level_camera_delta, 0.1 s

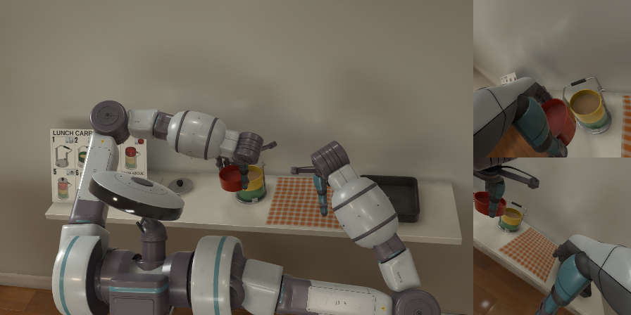R 154 1053 1271, 0 100 0, 15 0 99, 119, tips 21 -14 152, 30 130 154, 6 130 155. L -137 1095 1481, -10 99 14, 56 17 -81, 99, tips 22 2 153, 30 -118 155, 6 -117 154. Base. Camera 1270, -7 57 82, 99 12 0

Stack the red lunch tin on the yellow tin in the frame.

R499500500500500500500 L530503515500500499485t500482501i500508501m500508500 B500500500
